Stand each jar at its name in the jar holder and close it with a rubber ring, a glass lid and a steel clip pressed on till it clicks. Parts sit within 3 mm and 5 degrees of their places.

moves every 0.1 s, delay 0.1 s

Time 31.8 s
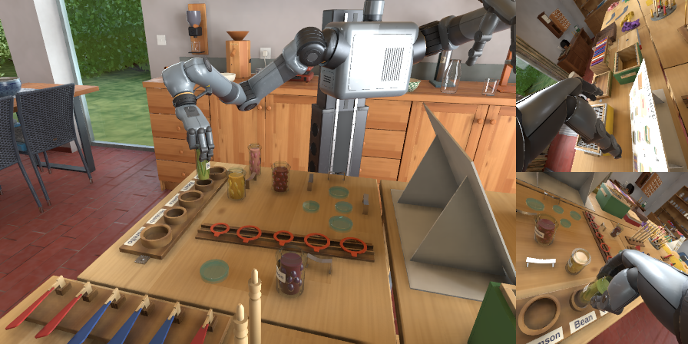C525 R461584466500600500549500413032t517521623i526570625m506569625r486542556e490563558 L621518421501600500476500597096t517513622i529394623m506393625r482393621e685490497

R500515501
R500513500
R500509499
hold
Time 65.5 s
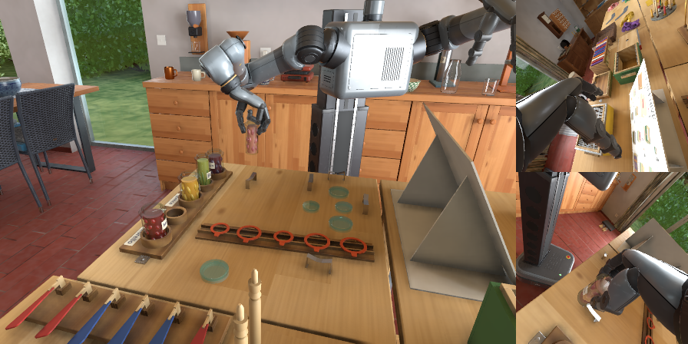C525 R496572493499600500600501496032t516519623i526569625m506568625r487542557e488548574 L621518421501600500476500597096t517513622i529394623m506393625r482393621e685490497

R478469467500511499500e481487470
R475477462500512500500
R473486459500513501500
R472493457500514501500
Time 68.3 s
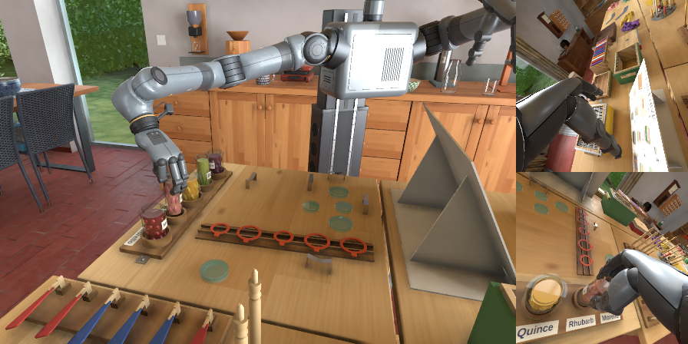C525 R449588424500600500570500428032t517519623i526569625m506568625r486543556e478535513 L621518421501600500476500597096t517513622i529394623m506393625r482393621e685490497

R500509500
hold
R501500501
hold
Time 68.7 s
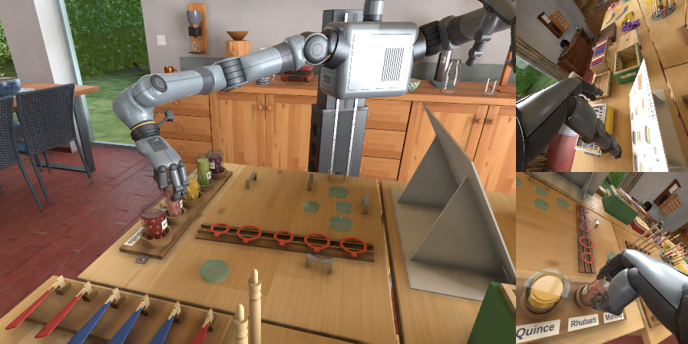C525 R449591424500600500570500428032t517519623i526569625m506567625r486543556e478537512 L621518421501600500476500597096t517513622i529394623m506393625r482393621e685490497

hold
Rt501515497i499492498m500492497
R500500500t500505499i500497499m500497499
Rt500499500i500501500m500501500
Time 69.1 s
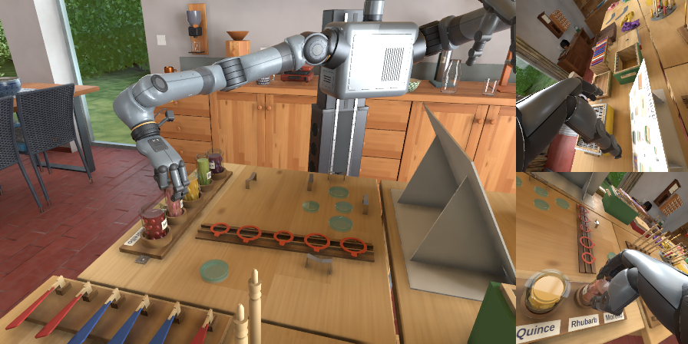C525 R449591424500600500570500428033t517519623i526569625m506567625r486543556e478537512 L621518421501600500476500597096t517513622i529394623m506393625r482393621e685490497

Rt500499500i500502500
Rt500499500i500502500m500502500
R500499500t500499500i500503500m500503500
R500495500t500496500i501507500m500508500r500499502
R500488500t500490500i501512500m500513500r500499505
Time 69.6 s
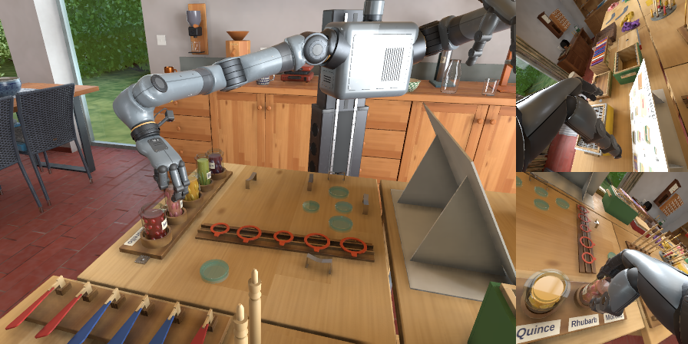C525 R449591424500600500570500428039t517516623i526572625m506571625r486543556e478537512 L621518421501600500476500597096t517513622i529394623m506393625r482393621e685490497

R500479500i501511500m500513500r500499505
R501473501t500495500r500499505
R500469501t499500500r500499505
R500470500t500501500r500499505
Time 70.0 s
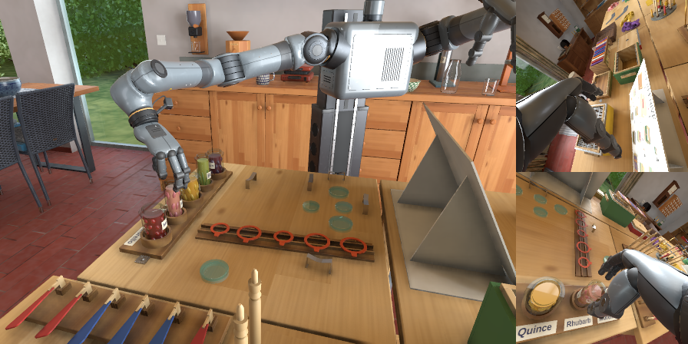C525 R449582424500600500570500428061t517507623i527584625m506585625r487541562e477533513 L621518421501600500476500597096t517513622i529394623m506393625r482393621e685490497

R500477500500501500500
R500485500
R500492500500500500500
hold
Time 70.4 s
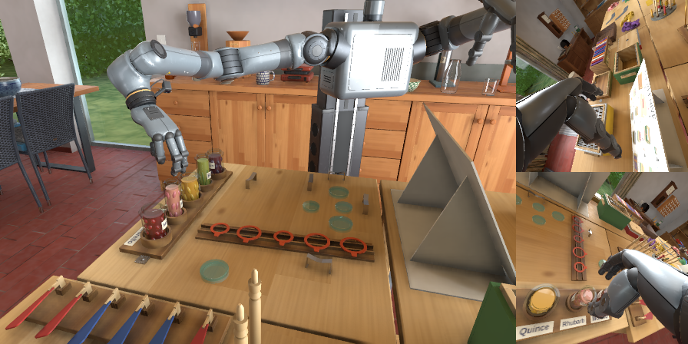C525 R449573424500600500569500428060t517508623i527584625m506585625r487540567e476529514 L621518421501600500476500597096t517513622i529394623m506393625r482393621e685490497

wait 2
Ri500502500m500499500
Rt500495501i501507501m500488496
Rt500488501i501513501m500471482
Rt500483499i501516499m500465464
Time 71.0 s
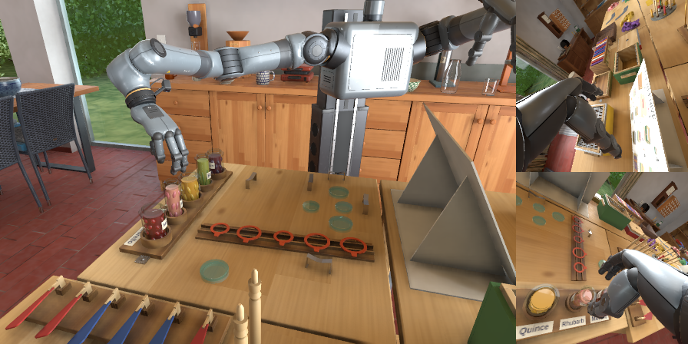C525 R449573424500600500569500428061t517507624i527587625m506581624r487540567e476529514 L621518421501600500476500597096t517513622i529394623m506393625r482393621e685490497

Rt500485497i501513498m500473461
Rm500488474
hold
Rt500498500m500499494
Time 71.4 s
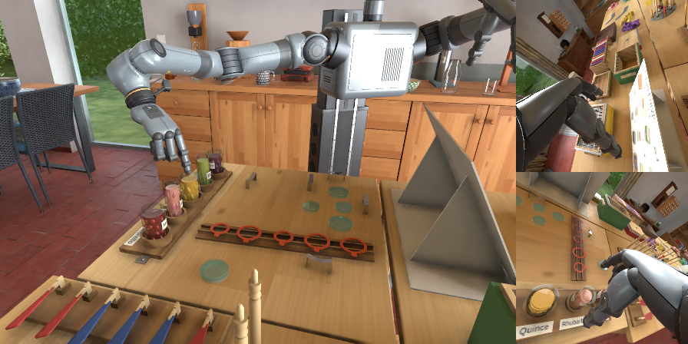C525 R449573424500600500569500428069t517489622i529605624m506544582r487540567e476529514 L621518421501600500476500597096t517513622i529394623m506393625r482393621e685490497

Rm500500496
hold
hold
R506498498500501500500t500512502i499494502e499496505
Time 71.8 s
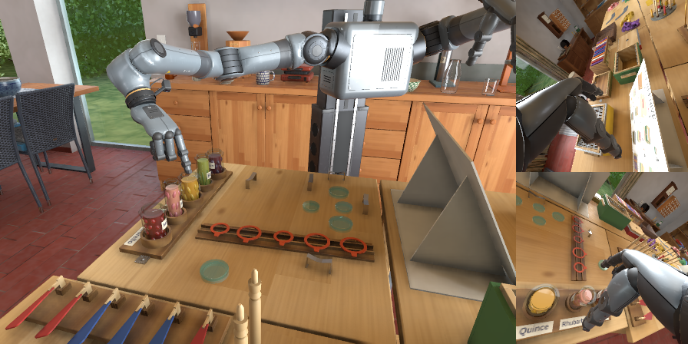C525 R449573424500600500569500428071t516487622i529606624m506543576r487540567e476529514 L621518421501600500476500597096t517513622i529394623m506393625r482393621e685490497

R514497495500504500500i499489502
R525502490500508500500t500513501i499488501
R536509485500511500500i499490499
R541517483500515500500i499493499
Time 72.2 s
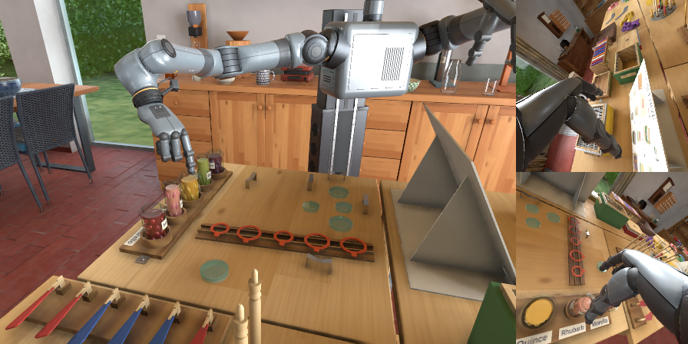C525 R455573421500600500565500424055t516498623i528594626m506543576r487540567e475529517 L621518421501600500476500597096t517513622i529394623m506393625r482393621e685490497

R541525483500518500500
R535535486499519500500t500500498
R526543489499518500500t500501500i499494500m500500499r500500499e500507506
R516547494499516499500t500501500i500499500r500500501e501509503
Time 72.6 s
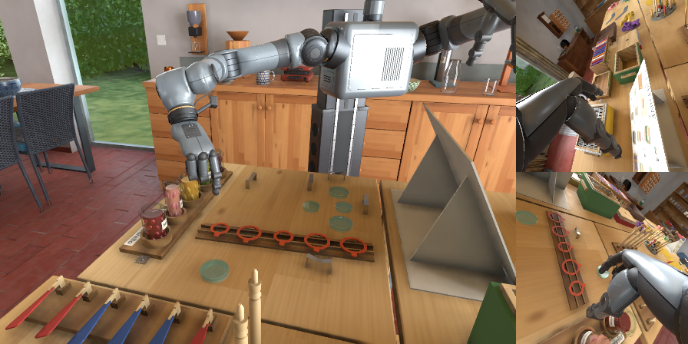C525 R472583414499600500544501410046t517503624i527588625m506543576r487540567e475532522 L621518421501600500475500597096t517513622i529394623m506393625r482393621e685490497

R508544496499514500500t500502500i500501500r500500501
R504534498499510500500
R502522500500505500500
R500510501
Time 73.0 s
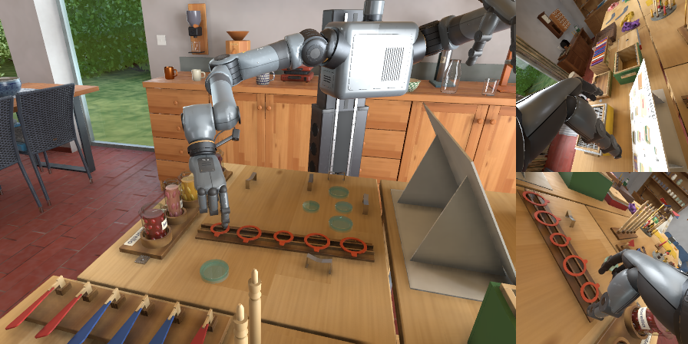C525 R477601412500600500525500403044t517505624i527587625m506543575r487540567e476536522 L621518421501600500476500597096t517513622i529394623m506393625r482393621e685490497

R499503500r500500499
hold
R500500500
hold
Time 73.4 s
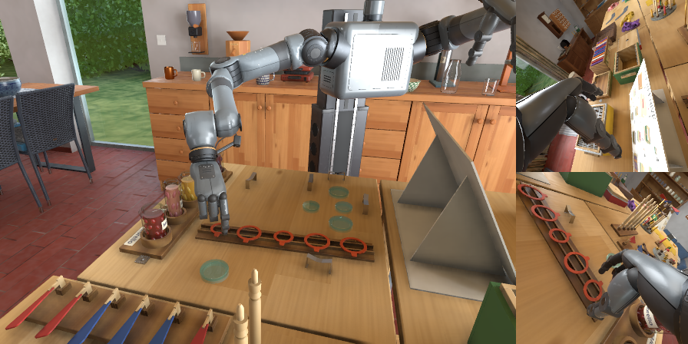C525 R476604412500600500523500403043t517505624i527587625m506543575r487540566e476537522 L621518421501600500476500597096t517513622i529394623m506393625r482393621e685490497

hold
R500504500499501500500t500501500i500497500
R500508500t500504500i500494500
R500510500
R500508500i500495500
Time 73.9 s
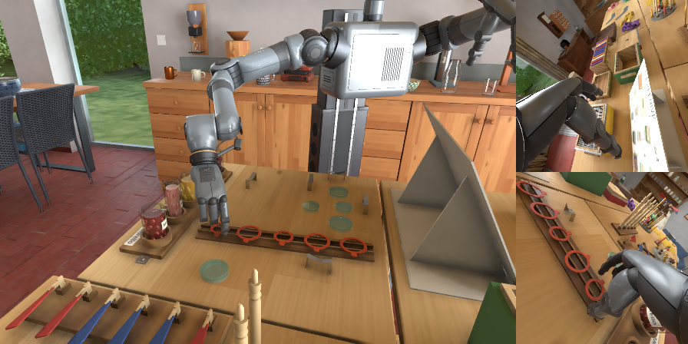C525 R476606412500600499523500403041t517506624i527584625m506543575r487540566e476539522 L621518421501600500476500597096t517513622i529394623m506393625r482393621e685490497

R500505500t500503500i500495500
Ri500495500
Rt500503500i500495500
Rt500503500i500495500
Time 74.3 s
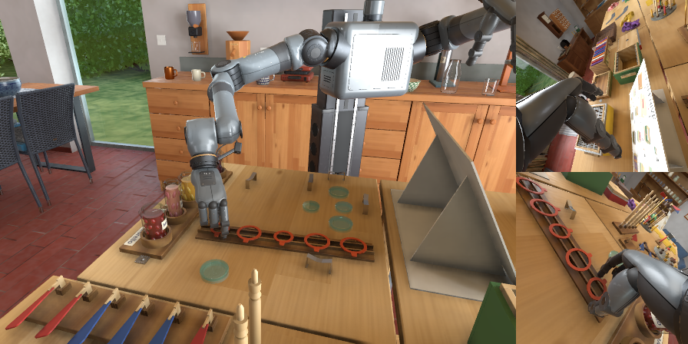C525 R476608412500600499523499403033t517511624i526577625m506543575r487540566e477540522 L621518421501600500476500597096t517513622i529394623m506393625r482393621e685490497

Rt500504500i500495500
Rt500504500i500495500
Rt500504500i500496500
Rt500501500i500499500
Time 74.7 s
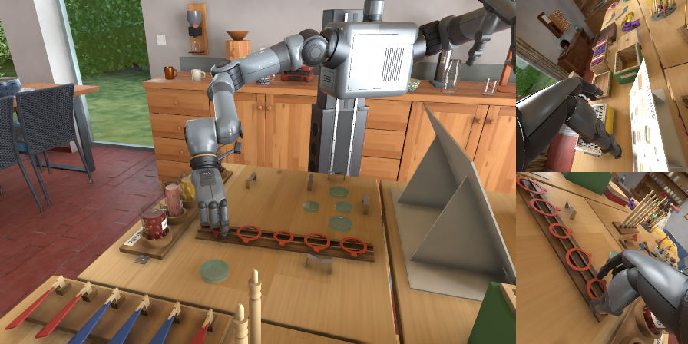C525 R476608412500600499523499403027t517514624i526571625m506543575r487540566e477540522 L621518421501600500476500597096t517513622i529394623m506393625r482393621e685490497

Rm500500499
R500499501r500500499
R500494500t500502500i500498500m500500499
R500488500
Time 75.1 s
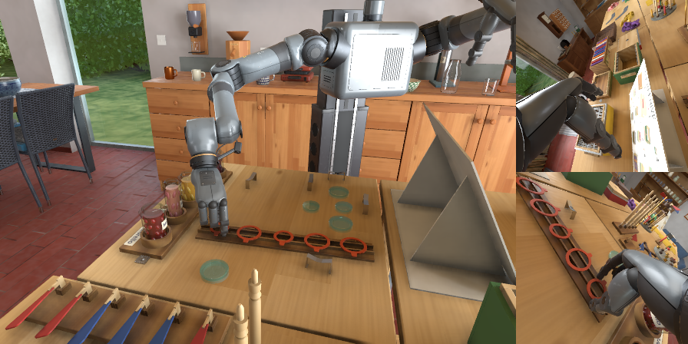C525 R476608412500600499523499403026t517515624i526571625m506543574r487540566e477540522 L621518421501600500476500597096t517513622i529394623m506393625r482393621e685490497

R499477501500499500500m500500499r500500499
R498468501t500502500i500498500
R494459502500498500500t500502500
R489454504500497500500t500502500i500498500
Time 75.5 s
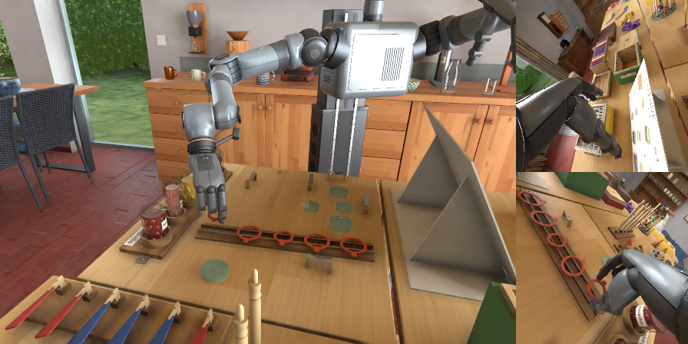C525 R476597412500600499524499403024t517516624i526570625m506543573r487540565e475535523 L621518421501600500476500597096t517513622i529394623m506393625r482393621e685490497

R481457508501497500500t500503500
R472462511501497500500i500498500
R463473514500496500500i500497500
R458484516500496500500i500497499
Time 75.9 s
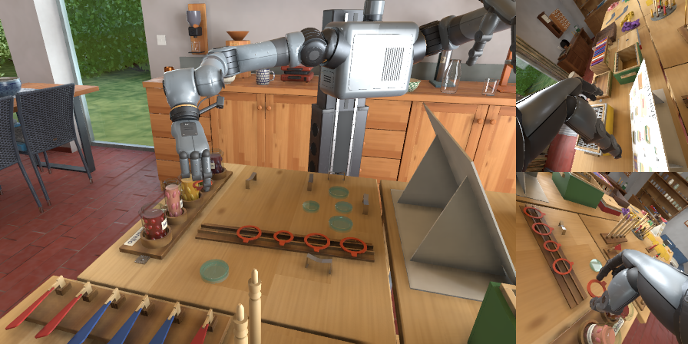C525 R466579416500600499528499404022t517517624i525569625m506543573r487540565e474529526 L621518421500600500476500597096t517513622i529394623m506393625r482393621e685490497

R459493516t500503499i500497499
R465499514501498500500
R476505509t500502500i500499500e501499499
R489509504
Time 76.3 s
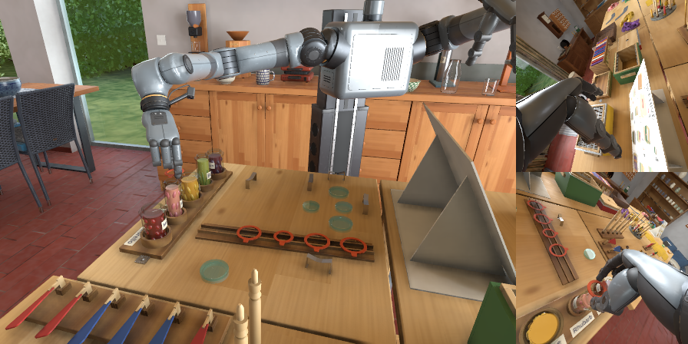C525 R450577423500600499532499405020t517519623i525567625m506543573r487540565e474530527 L620518421501600500476500597096t517513622i529394623m506393625r482393621e685490497

R496506502
Rt500502500i500498500
hold
R500500500
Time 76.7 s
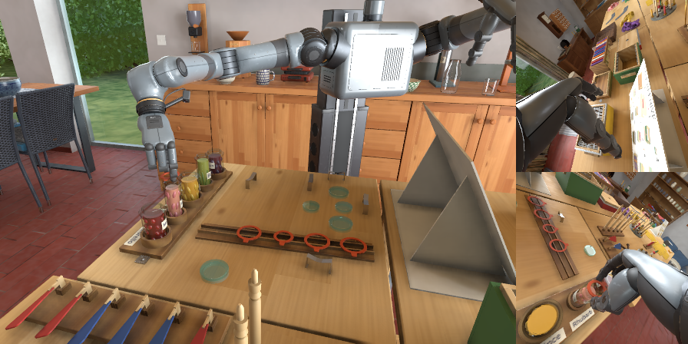C525 R448579424500600500532500405020t517519624i525567625m506543573r487540565e474530527 L621518421501600500476500597096t517513622i529394623m506393625r482393621e685490497

hold
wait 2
R501503500
R502506500
R501507499
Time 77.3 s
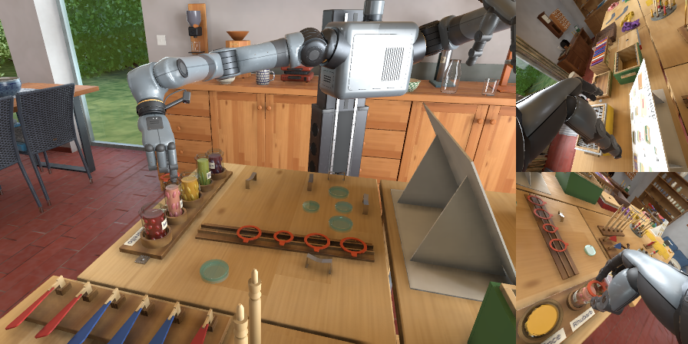C525 R448580423500600500532500405019t517519624i525566625m506543573r487540565e474530527 L621518421501600500476500597096t517513622i529394623m506393625r482393621e685490497

R500506499
R500503500
hold
hold
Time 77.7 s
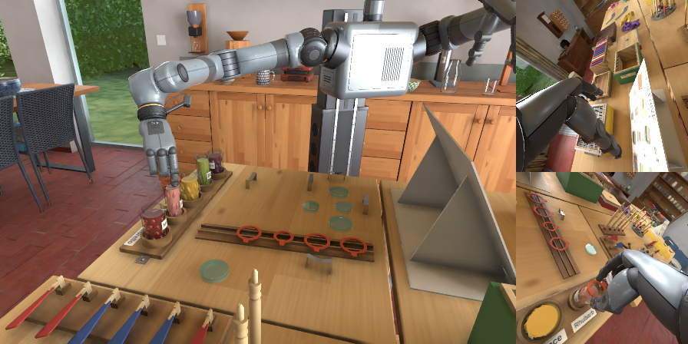C525 R448582423500600500532500405019t517519624i525566625m506543573r487540565e474531526 L621518421501600500476500597096t517513622i529394623m506393625r482393621e685490497

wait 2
Rt500501500i500499500
Rt500499500i500501500
Rt500498500i500502500
Rt500497500i500502500
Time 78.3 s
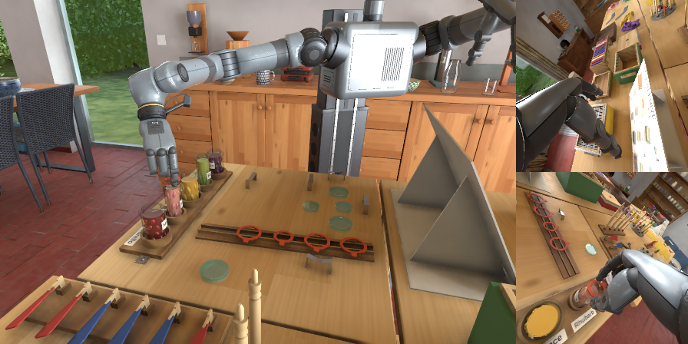C525 R448582423500600500532500405020t516519624i525567625m506543573r487540565e474531526 L621518421501600500476500597096t517513622i529394623m506393625r482393621e685490497

Rt500497500i500503500
Rt500495500i501507500
Rt500491500i501513500m500500501r500500501
Rt500487500i501516500m500500502
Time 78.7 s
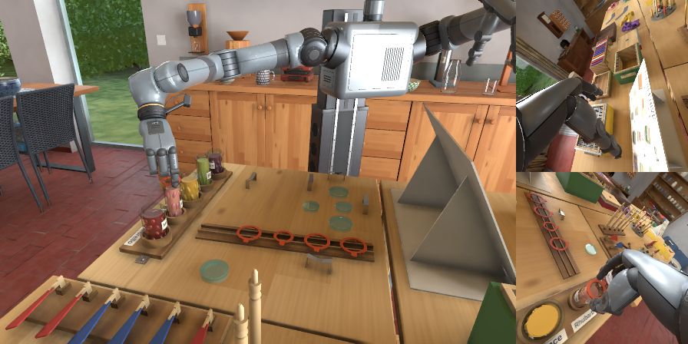C525 R448582423500600500532500405028t516514624i526573625m506543573r487540565e474531526 L621518421501600500476500597096t517513622i529394623m506393625r482393621e685490497

Rt501484500i502517500r500500502
Rt500489500i501512500r500500501
Rt500495500
Rt500501500
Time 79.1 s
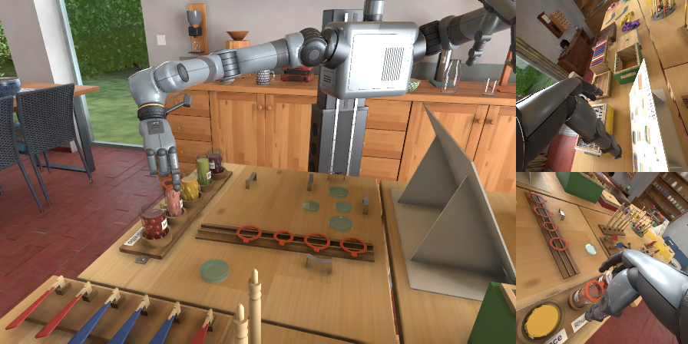C525 R448582423500600500532500405054t517498624i528592625m506543575r487540566e474531526 L621518421501600500476500597096t517513622i529394623m506393625r482393621e685490497

hold
Rt500501500
R500499500
R500498500
R501492500
R503486499
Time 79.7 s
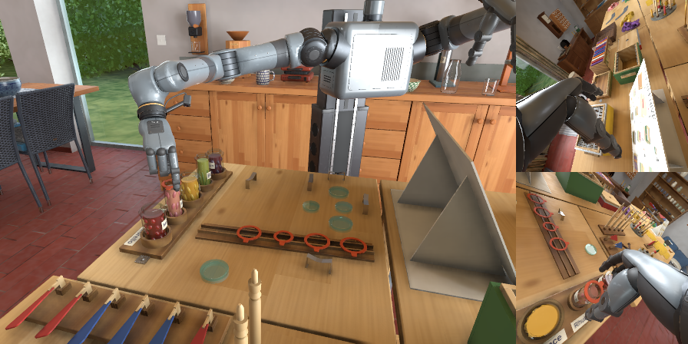C525 R448581423500600500532500405053t517499624i528593625m506543575r487540566e474531526 L621518421501600500476500597096t517513622i529394623m506393625r482393621e685490497

R516487495
R531493491500501500500
R542505487500502500500e499496502
R547516484500503500500e500497499
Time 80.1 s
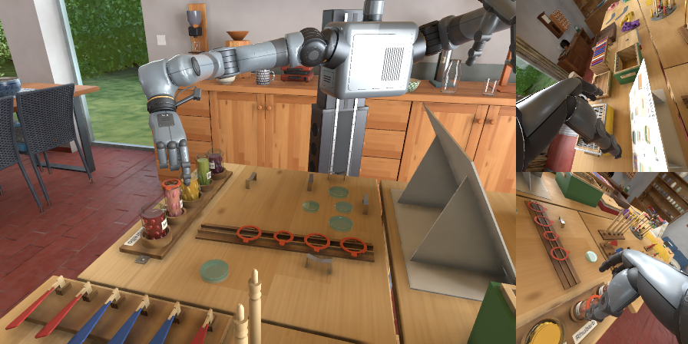C525 R457577420500600500531500405053t517499624i528593625m506543575r487540566e473530527 L621518421501600500476500597096t517513622i529394623m506393625r482393621e685490497

R549522484500503500500e501500496
R549523484499503500500e501499490
R548525484499503500500e502500488
R546526485500503499500e504507485
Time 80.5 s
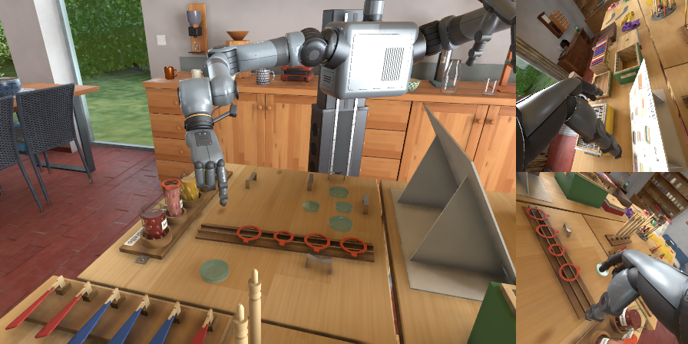C525 R478586413499600500527500404053t517499624i528593625m506543575r487540566e474528525 L621518421501600500475500597096t517513622i529394623m506393625r482393621e685490497

R539530487500503499500
R529533490499502500500
R516529495499501500500
R506520498
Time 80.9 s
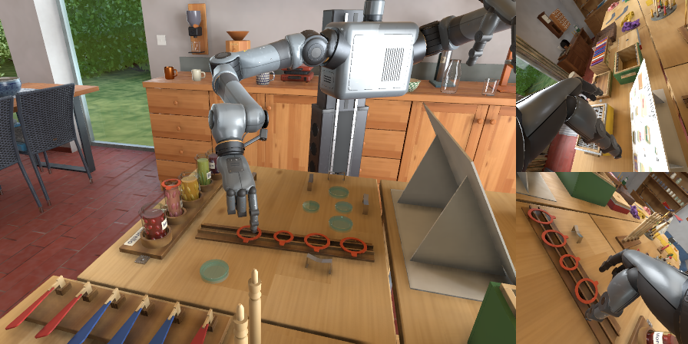C525 R493600407499600500523500403053t517499624i528593625m506543575r487540566e476534518 L621518421501600500475500597096t517513622i529394623m506393625r482393621e685490497

R501510500
hold
R500500501
hold
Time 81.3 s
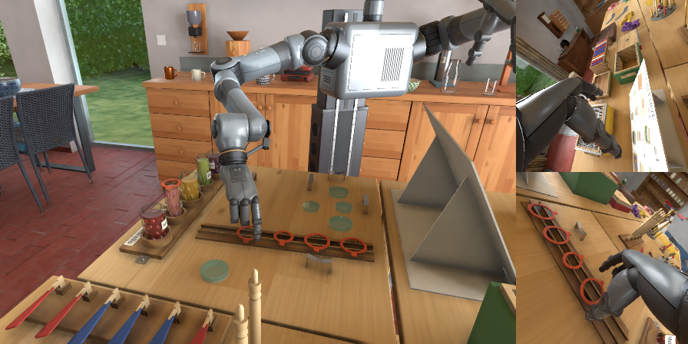C525 R494603407500600500523500403053t517499624i528593625m506543575r487540566e477537518 L621518421501600500476500597096t517513622i529394623m506393625r482393621e685490497

hold
hold
R500504500t500503500i500497500
R500509500
R500510500t500503500
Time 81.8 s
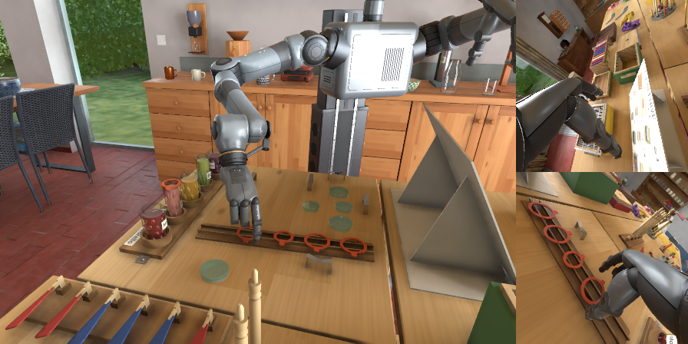C525 R494605407500600500523500403050t517501624i528592625m506543575r487540566e477538518 L621518421501600500476500597096t517513622i529394623m506393625r482393621e685490497

R500508500t500503500i500497500
R500505500
Rt500503500i500497500
Ri500497500
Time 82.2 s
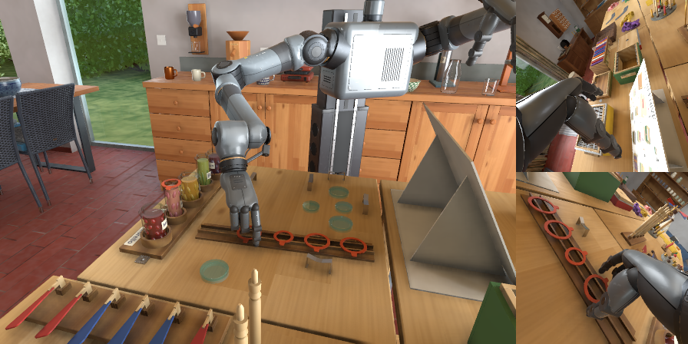C525 R494608407500600500523500403045t517504624i527588625m506543575r487540566e478540517 L621518421501600500476500597096t517513622i529394623m506393625r482393621e685490497

Rt500502500
Rt500502500i500497500
Ri500497500
Rt500502500i500497500
Ri500496500
Rt500502500
Ri500496500
Rt500497500i500495500
R500499500i500495500
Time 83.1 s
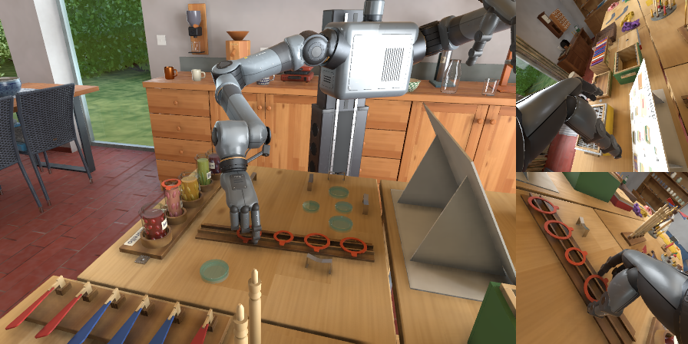C525 R494608407500600500523500403037t517508624i527580625m506543575r487540566e478540517 L621518421501600500476500597096t517513622i529394623m506393625r482393621e685490497

R500494501t500499500i500499500
R500488501t500502500i500499500m500500499
R497477500500502500500r500500499
R491468499500503500500
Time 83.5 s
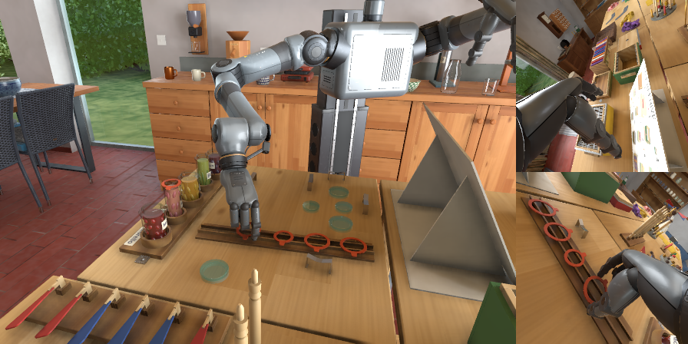C525 R494605407500600500523500403038t517506624i526577625m506543575r487540566e477538518 L621518421501600500476500597096t517513622i529394623m506393625r482393621e685490497

R481464498500504500500t500502500m500500499
R470465497500505500500r500500499
R460470496500506500500i500499500
R455477496501507500500
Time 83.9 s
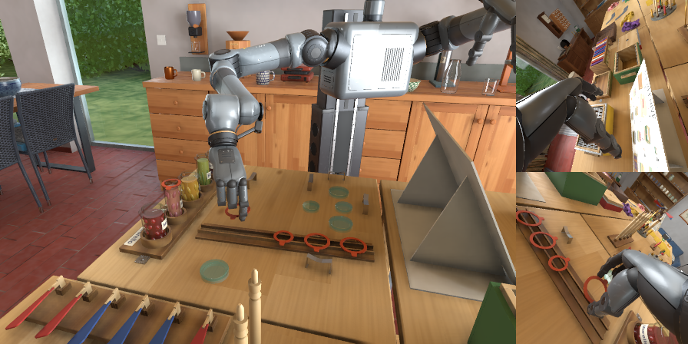C525 R486591406500600499517499402036t517508624i526577625m506544573r487540565e475530519 L621518421501600500476500597096t517513622i529394623m506393625r482393621e685490497

R452484495501507500500t500502500i500498500
R451488494500507500500i500498499
R450491495500506500500e503498488
R450493495500506500500t500502500
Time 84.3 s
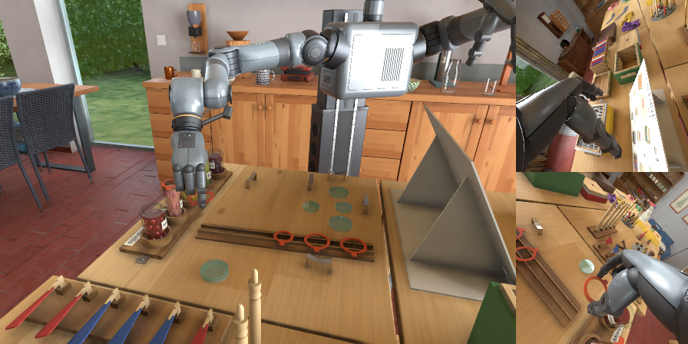C525 R465583405500600500507500400035t517508624i526575625m506544573r487540565e475528517 L621518421501600500476500597096t517513622i529394623m506393625r482393621e685490497

R454496495500505501500
R460500496500504501500i500499500
R473505497500503501500
R486508498
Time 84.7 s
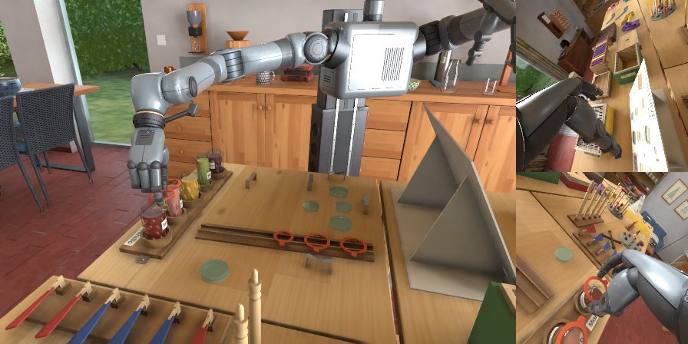C525 R445581403501600500500500400033t517510624i526575625m506544573r487540565e478530509 L621518421501600500476500597096t517513622i529394623m506393625r482393621e685490497

R495506499
hold
hold
hold
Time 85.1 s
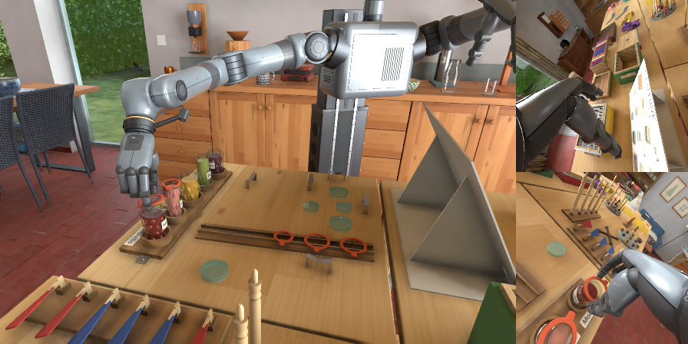C525 R442584403500600500499500400033t517510624i526574625m506544573r487540565e479531507 L621518421501600500476500597096t517513622i529394623m506393625r482393621e685490497

hold
R500503499
R501506498499501500500
R501507499
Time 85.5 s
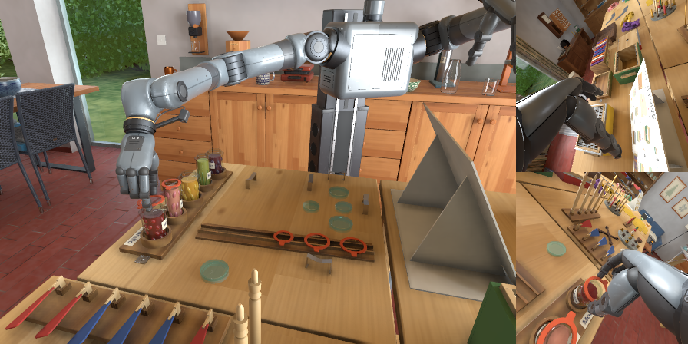C525 R442585402500600500498500400033t517510624i526574625m506544573r487540565e479532507 L621518421501600500476500597096t517513622i529394623m506393625r482393621e685490497

R500506500
R500503500
hold
hold
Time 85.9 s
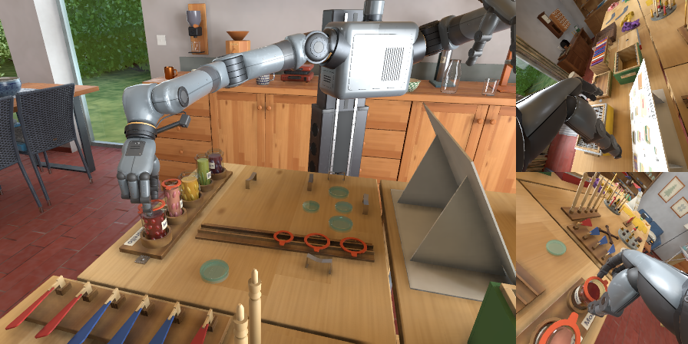C525 R442587402500600499498499400033t517510624i526574625m506544573r487540565e480533506 L621518421501600500476500597096t517513622i529394623m506393625r482393621e685490497

hold
Rt499500500i500501501
Rt500496500i501508501m500500501r500500501
Rt500491500i502516501r500500502
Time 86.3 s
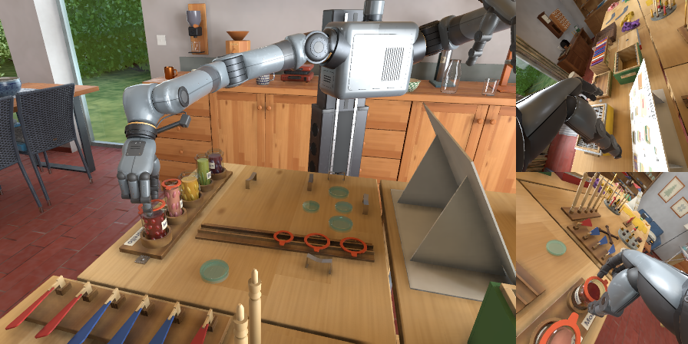C525 R442587402500600499498499400034t517509624i526576625m506543573r487540565e480533507 L621518421501600500476500597096t517513622i529394623m506393625r482393621e685490497

Rt500490500i501516500m500500502
hold
hold
hold
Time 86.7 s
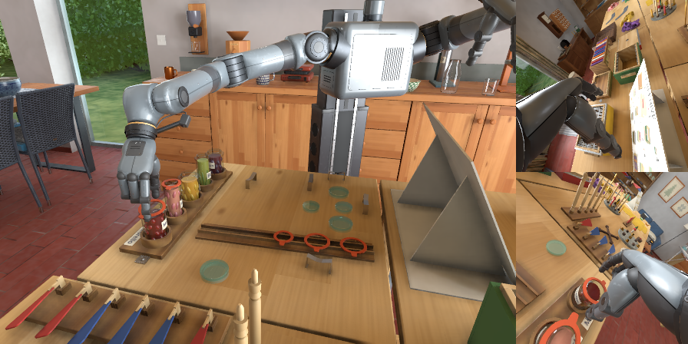C525 R442587402500600499498499400052t517499624i528592626m506543575r487540567e480533507 L621518421501600500476500597096t517513622i529394623m506393625r482393621e685490497

hold
R500496500
R500489500
R508484500
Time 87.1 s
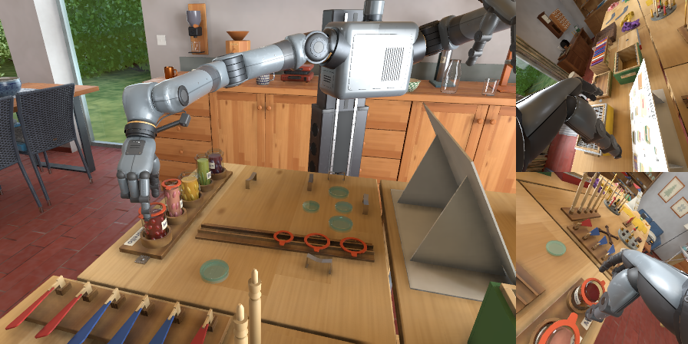C525 R442586402500600499498499400053t516499624i528593626m506543575r487540567e480533507 L621518421501600500476500597096t517513622i529394623m506393625r482393621e685490497

R524484500500499500500
R539492501500497500500
R549503500500496500500e494494515
R552512500501496499500e496495509
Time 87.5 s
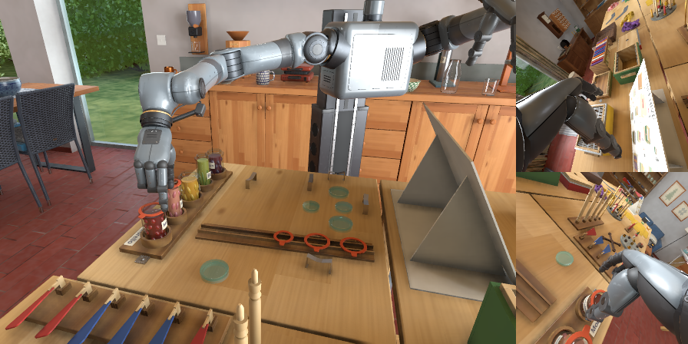C525 R454581402499600499500499400053t516499624i528593626m506543575r487540567e477529511 L621518421501600500476500597096t517513622i529394623m506393625r482393621e685490497

R553515499501496499500e498499505
R553516499500495500500
R554514499499495500500
R554514499500495499500
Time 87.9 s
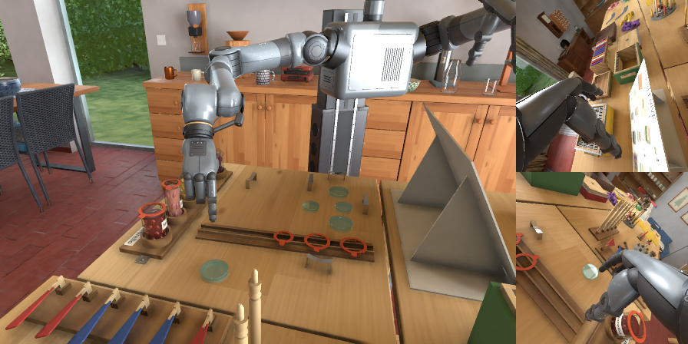C525 R477587401499600499507500400053t517499624i528593626m506543575r487540567e476529514 L621518421501600500476500597096t517513622i529394623m506393625r482393621e685490497

R554514499500495499500
R553514499500495500500
R554514499500494500500
R553514498500495500500
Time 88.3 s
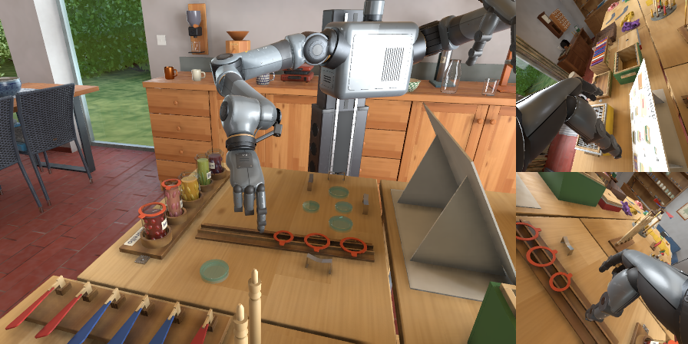C525 R500593400499600500514500401053t517499624i528593626m506543575r487540567e478534512 L621518421501600500476500597096t517513622i529394623m506393625r482393621e685490497

R553514499500496500500
R551513499500496499500
R547513499500496499500
R537513500500497500500
